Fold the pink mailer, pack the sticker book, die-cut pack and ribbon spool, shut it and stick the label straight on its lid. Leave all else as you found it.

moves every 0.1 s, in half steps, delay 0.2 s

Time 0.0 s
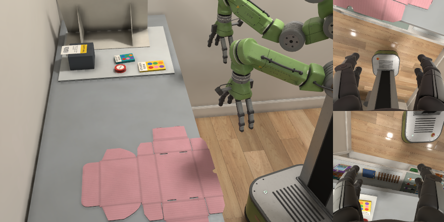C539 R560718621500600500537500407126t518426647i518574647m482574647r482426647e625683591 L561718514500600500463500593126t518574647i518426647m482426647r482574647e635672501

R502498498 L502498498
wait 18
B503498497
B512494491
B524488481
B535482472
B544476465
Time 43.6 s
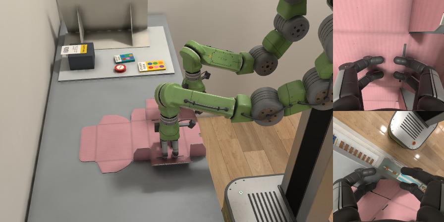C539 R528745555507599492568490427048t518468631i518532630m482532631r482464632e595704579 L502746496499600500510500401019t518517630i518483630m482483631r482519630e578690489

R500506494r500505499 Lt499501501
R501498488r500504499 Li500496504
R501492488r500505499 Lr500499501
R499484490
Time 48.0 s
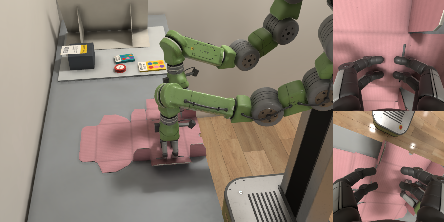C539 R509727535509598483542481411048t518468631i518532630m482532631r482468631e573692570 L502746495499600500510500401020t518518630i518482630m482482631r482518630e578690488

R397496537506560502500
R397496539506562502500 Li500493505
R395494539506562502500
R399500535506562504500
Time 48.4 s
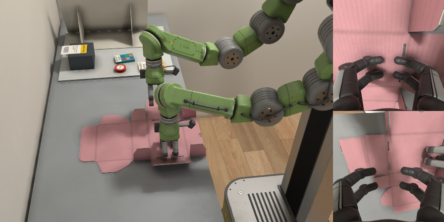C539 R487726543503599485500485401048t518468631i518532630m482532631r482468631e558689570 L502746495499600500510500401020t518518630i518482630m482482631r482518630e578690489

R412518530506562504500
R432538523504558502500
R461548513504540502500
R484546503502518504500
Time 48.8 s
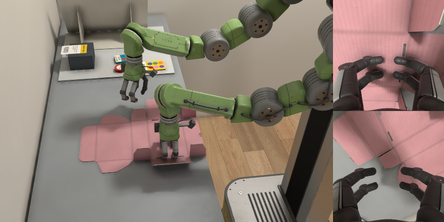C539 R468728551497599490458489410048t518468631i518532630m482532631r482468631e545681571 L502746495499600500510500401020t518518630i518482630m482482630r482518630e578690488

R496530496500506504500
R500512496500502502500
hold
Lm500497503r500503502
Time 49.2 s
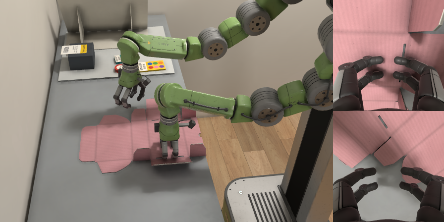C539 R464735552495599491447489416048t518468631i518532630m482532631r482468631e543680571 L502746495499600500510500401020t518518630i518482630m482482630r482518630e578690488

R500504498
R500518498
R498532498
R498540498
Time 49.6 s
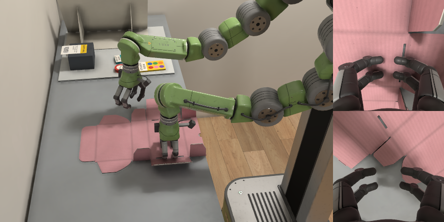C539 R465736552494599491447489416048t518468631i518532630m482532631r482468631e543681571 L502746495499600500510500401020t518518630i518482630m482482630r482518630e578690489

R500540496
R505534490
R507524486
R505514484
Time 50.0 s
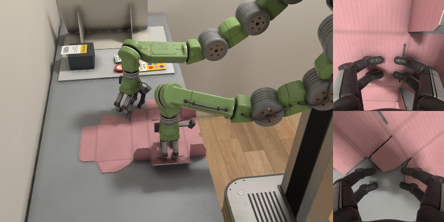C539 R465744551494599491447490416048t518468631i518532630m482532631r482468631e543681571 L502746495499600500510500401020t518518630i518482630m482482630r482518630e578690488

R503504484 Li500493506
R503496488
R500492494i500500501
R498498504
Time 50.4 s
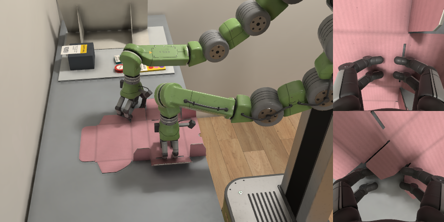C539 R466746548494599491447489416048t518468631i518532630m482532631r482468631e544682570 L502746495499600500510500401020t518518630i518482630m482482631r482518630e578690489

R499508510 Li500492506
R500508502
R501502492
R501496490
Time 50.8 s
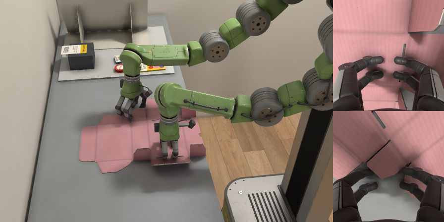C539 R466746549494599491447489416049t518468631i518533631m482532631r482468631e544682570 L502746495499600500510500401020t518518630i518482630m482482631r482518630e578690489

R500488494
R500480496
R500474494
R501470490 Lr500503503
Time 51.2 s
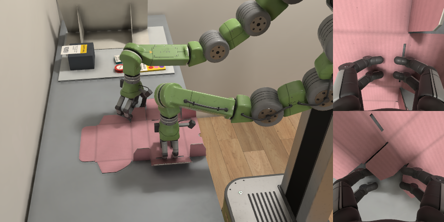C539 R466744548494599491447489416048t518468631i518532631m482532631r482468631e544682569 L502746495499600500510500401020t518518630i518482630m482482631r482518630e578690488

R499468484
R499470480
R499476486t500500499
R491502517
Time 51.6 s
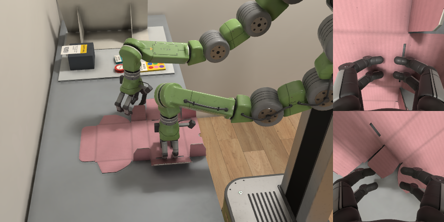C539 R466738546494599491447489416048t518468631i518532631m482532631r482468631e544681569 L502746495499600500510500401020t518518630i518482630m482482631r482518631e578690488

R483532547
R483550537
R489552507 Lr500504503
R497534484 Lt500502501
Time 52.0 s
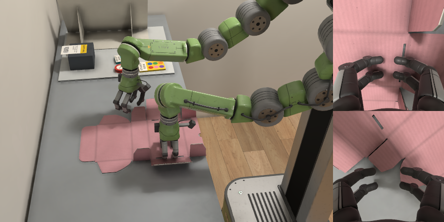C539 R464740550494599491447490416048t518468630i518532631m482532631r482468631e543680570 L502746495499600500510500401020t518518630i518482631m482482631r482518631e578690489

R502512472 Lr500504502
R502500468
R504494468 Lm500496503
R506472476
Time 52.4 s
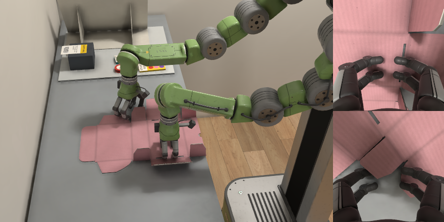C539 R463746547494599491447489416048t518468630i518532631m482532631r482468631e542679569 L502746495499600500510500401021t518518630i518482630m482482631r482518631e578690488

R510446477500498500500 Li500491506
R515438453498484502500
R521446427496470502500t500500501 Lr500504503
R521480421494464502500
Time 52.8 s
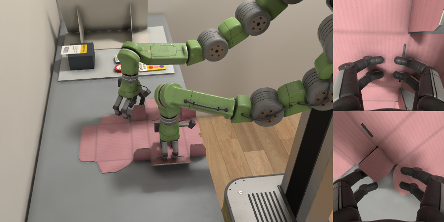C539 R465738541494599491448489415048t518468630i518532631m482532631r482468631e543679567 L502746495499600500510500401021t518518630i518482630m482482631r482518630e578690488

R517508427494462502500t500501500 Lt500501502
R516530439494462500500
R513534449494462502500
R513538461494462502500
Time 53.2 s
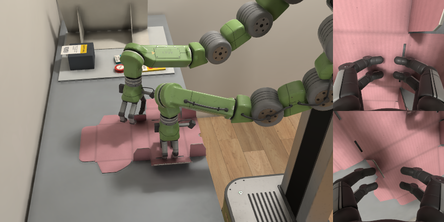C539 R469735526495599486472485405049t518467631i518532631m482532631r482468631e544678561 L502746495499600500510500401020t518518630i518482630m482482631r482518630e578690488

R510536471494464502500
R505524482494478500500
R502506494
R500470500
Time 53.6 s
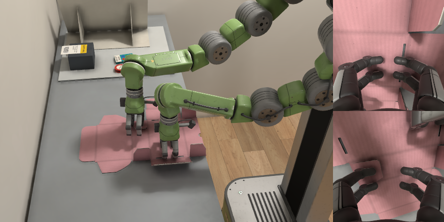C539 R472743518500598481498481402048t518468631i518532631m482532631r482468631e544677558 L502746495499600500510500401020t518518630i518482631m482482631r482518631e578690488

R500436500
R498414500
R500414500
R500444498 Lt500502501
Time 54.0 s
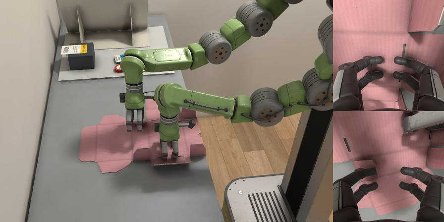C539 R472734518499598480499480402048t518468631i518532631m482532631r482468631e544677558 L502746495499600500510500401020t518518630i518482631m482482631r482518631e578690488

R500478498
hold
hold
hold
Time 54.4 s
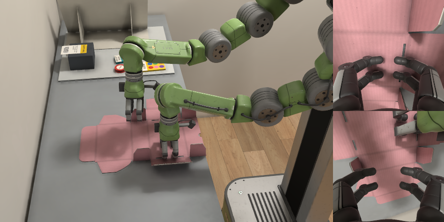C539 R472725517500598480499480402048t518468631i518532631m482532631r482468631e543675558 L502746495499600500510500401021t518518630i518482630m482482631r482518630e578690488

hold
hold
R515518517502484502500 Lr500505503
R538532535504468502500
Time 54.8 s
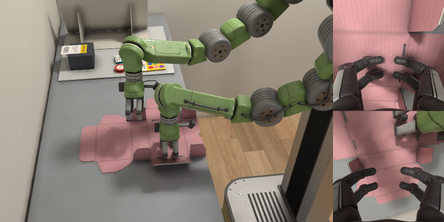C539 R472725517500598480499480402048t518468631i518532631m482532631r482468631e543675558 L502746495499600500510500401021t518518630i518482630m482482631r482518630e578690488

R575528549506462500500
R600510559506462500500
R610506570506462500500
R597506583504462500500
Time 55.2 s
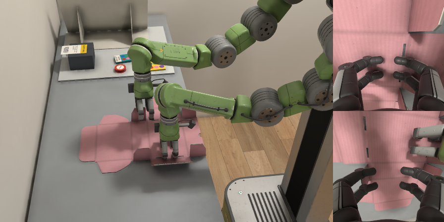C539 R483729525502598483520483404048t518468631i518532631m482532631r482468631e549683561 L502746495499600500510500401021t518518630i518482630m482482631r482518630e578690488

R561512602504462500500
R528518622506462498500
R509522631506462498500
R505526629506464500500
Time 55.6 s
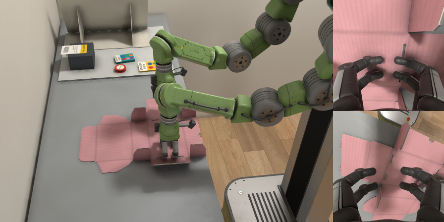C539 R500730545504599486546486412048t518468631i518532631m482532631r482468631e566694571 L502746495499600500510500401021t518518630i518482630m482482631r482518630e578690488

R503538604506468500500 Lt500501502
R499548572506476500500
R497550540504486500500
R497542516 Lm500496502
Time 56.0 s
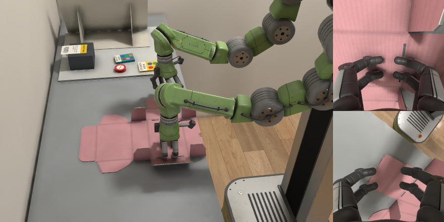C539 R501737569507599491566488426048t518468631i518532631m482532631r482468631e570694580 L502746495499600500510500401021t518518630i518482630m482482631r482518631e578690488

R498532498
R499524488 Lt500501501
R501514482 L508526497500500498500
R501502482
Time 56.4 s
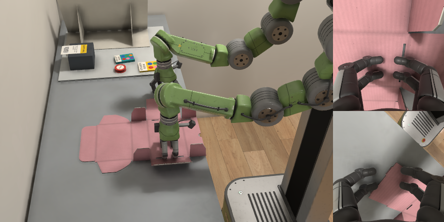C539 R501745572507599492569489428048t518468631i518532631m482532631r482468631e571698581 L502746495499600500510500401021t518518630i518482630m482482631r482518631e578690488

R501496486r500501500
R499492492r500503500
R498498500r500505499 Lm500497502
R498506504r500506499
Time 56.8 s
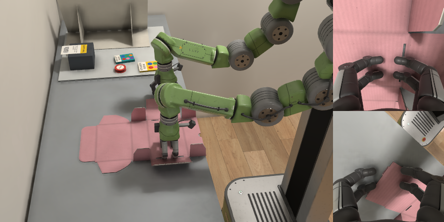C539 R501746570507599492568490427048t518468631i518532631m482532631r482464631e572698580 L502746495499600500510500401021t518518630i518482630m482481631r482518631e578690488

R500508498r500506499
R501502490r500506499
R503496488 Lm500498503
R501488490
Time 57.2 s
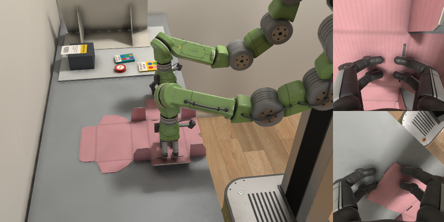C539 R501746571506599492568490428048t518468631i518532631m482532631r482466631e572698581 L501746495499600500510500401021t518518630i518482630m482481631r482518630e578690488

R499474490r500508498
R501462486r500509498
R501446480r500510497
R502436470
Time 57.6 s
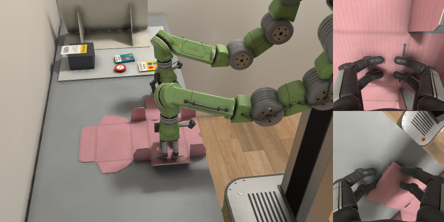C539 R501742570506599492568490427048t518468631i518532631m482532631r482464632e572697580 L501746495499600500510500401021t518518630i518482630m482482631r482519631e578690488

R503434460r500511497 Lt500500501
R505438450
R506444446r500499501 Lm500498502
R506454442r500495502 Li500491506
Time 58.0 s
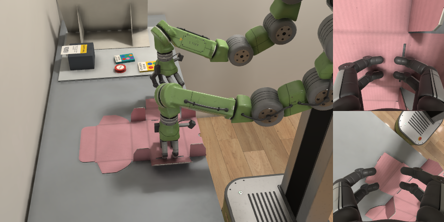C539 R501730564506599492568490428048t518468631i518532631m482532631r482473629e570692579 L501746495499600500510501401021t518518630i518482631m482482631r482518631e578690488

R507468432r500494502 Lr500504503
R505478422
R506490418r500498500
R506496418
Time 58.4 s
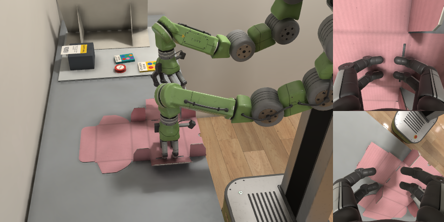C539 R503721551507599492569490428048t518468631i518532631m482532631r482469631e569684574 L501746495499600500510501401021t518518630i518482631m482481631r482518631e578690488

R507506422
R507510432
R505510454 Li500491506
R501502482
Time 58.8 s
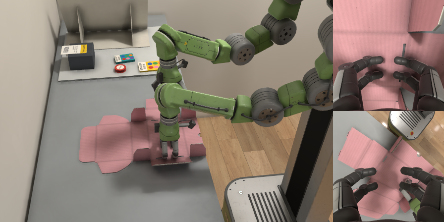C539 R504721535507599493569490428048t518468631i518532631m482532631r482468631e567684567 L501746495499600501510501401021t518518630i518482631m482481631r482518631e578690488

R496482526 Lm500499502
R494462562
R493452572 Lr500504504
R494454556500502498500t500502500i500497500m500498500r500502500 L508524499
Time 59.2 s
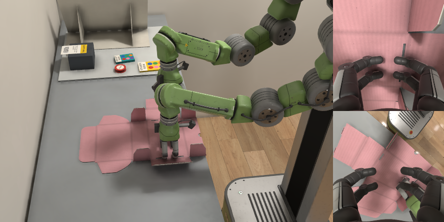C539 R504719534507599492569490428048t518468631i518532631m482532631r482468631e567684566 L501746495499600501510501401021t518518630i518482631m482481631r482518630e578690488

R490472503502510500500i500496499m500496499r500504499 L508508497
R485492453504520500500t500501500i500498500m500499500r500502500 L508486495i500496503m500500501r500501502
R487514431506524500500t500503499i500498499m500498499r500502499 L507452492t500499500i500498502m500501500
R492528433506526502500t500507498i500492497m500492497r500507497 L505418492t500497499i500504498m500503498r500497498
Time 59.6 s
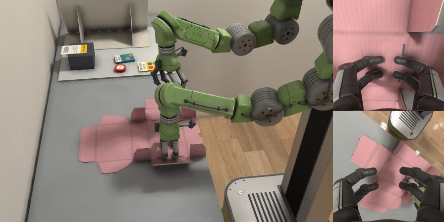C539 R502712541506599492565490425044t518470631i518529631m482530631r482470630e568675570 L502745495500600500510500401023t518518631i518480632m482481632r482519632e578690488

R498542444504526504500t500503500i500498500m500498500r500502500 L513402493t500498498i500508495m500505497r500493496
R499552454502526504500t500504501i500496501m500496501r500504501 L527406492t500498500i500506497m500503499r500495498
R500560464502526502500i500497502m500497502r500503502 L551428491t500500499i500505498m500503499r500496498
R498566470502526502500i500496501m500496501r500504501 L575454493t500496498i500509496m500508496r500492496
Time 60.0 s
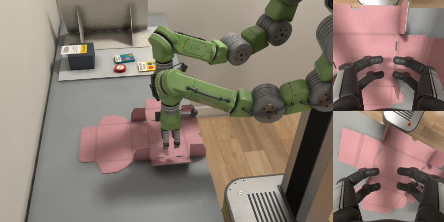C539 R500719527504600495550494414035t518474630i518525629m482525629r482474629e563680563 L503730493500600500510500401017t518516630i518483631m482484630r482516631e579685488

R499570478504526504500t500503500i500495500m500495500r500505500 L593476492t500497500i500503500m500502500r500498500e581488493
R501572486504526504500t500503500i500495500m500495500r500505500e506526496 L599486493t500498500i500504499m500504499r500496499e589486494
R502566494502526504500t500503500r500505500 L601492493t500494497i500509496m500510496r500490496e591492494
R502558500502526504500t500503500i500495500m500495500r500505500 L599498495t500497501i500501502m500502502r500499502
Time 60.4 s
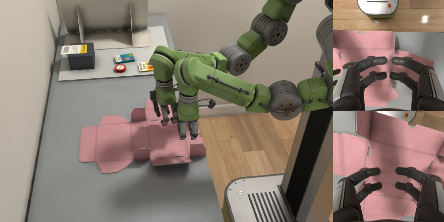C539 R499733522502600497533497405027t518477631i518521631m482521631r482479630e563689559 L519721491499600500510500401008t518513629i518489629m482489628r482510629e591682487

R502548504504526502500t500503500r500504500 L592518496t500499500i500501500m500501500r500499500
R500534502504524502500t500504500 L580534497t500496500i500505499m500505498r500494498
R502532500502514502500t500504500 L556544498t500497501i500503501m500503501r500497501
R502534500t500502498i500495498m500495498r500504498 L530542500t500497502i500502502m500502502
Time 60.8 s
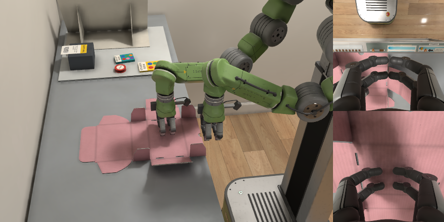C539 R499744521501600500514500401019t518481631i518516631m482516631r482484630e565694559 L539723490499600500510500401002t518510629i518492629m482492629r482508629e610682486

R502536502t500504497i500491496m500491496r500509496 L512526501t500497502i500501502m500503502r500498502
R504544504t500505497i500489495m500489495r500511495 Lt500498499i500502499m500502499r500497499
R506544506500500498500t500504500i500492498 Lt500498498i500504498m500504498r500496498
Ri500497501m500497500r500504500e508476505 Lt500498498i500505498r500495497
